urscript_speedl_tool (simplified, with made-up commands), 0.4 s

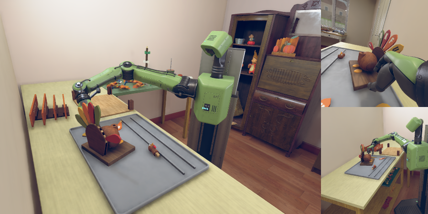R -272 419 768, 45 85 -26, 19 -38 -91, 25, tips 15 19 124, 15 75 125, 7 44 75, -10 41 66. Base. Camera 495, 2 37 93, 100 -6 0

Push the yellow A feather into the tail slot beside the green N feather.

speedl(in_tool([-0.006, -0.005, 0.015, 0.00, 0.00, 0.00]), a=5)
rq_move(187)
set_thumb([0.000, 0.000, 0.000])
set_index([0.000, 0.000, 0.000])
set_middle([0.000, 0.000, 0.000])
set_ring([0.000, 0.000, 0.000])
set_base([0.000, 0.000, 0.000])
